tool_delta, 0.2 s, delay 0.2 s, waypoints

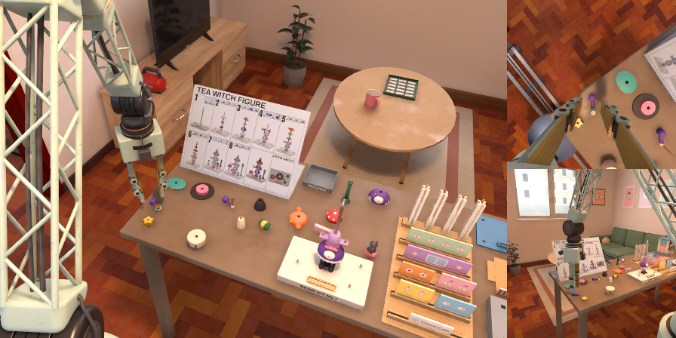R -300 889 889, 1 100 -1, 92 -1 40, 49. Camera 956, 2 66 75, 100 -3 0

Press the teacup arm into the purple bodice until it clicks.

R500500500501501500500
